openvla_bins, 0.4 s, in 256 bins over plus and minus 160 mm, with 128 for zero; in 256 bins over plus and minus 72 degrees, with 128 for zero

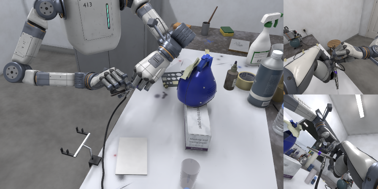R -44 -9 751, 73 62 -30, 28 -66 -70, 0, tips 13 36 105, 19 56 108, 6 45 63, -10 43 56, -22 42 51. L -28 -30 755, -46 62 64, 53 -38 75, 0, tips 21 -42 81, 19 -38 121, 6 -44 75, -10 -40 66, -23 -39 59. Camera 642, 0 -79 -62

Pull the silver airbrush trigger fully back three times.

128 128 128 128 128 128 0 128 128 128 128 128 128 128 128 128 128 128 128 128 128 128 128 128 128 128 128 128 0 128 126 128 127 124 130 128 128 128 128 128 128 128 128 128
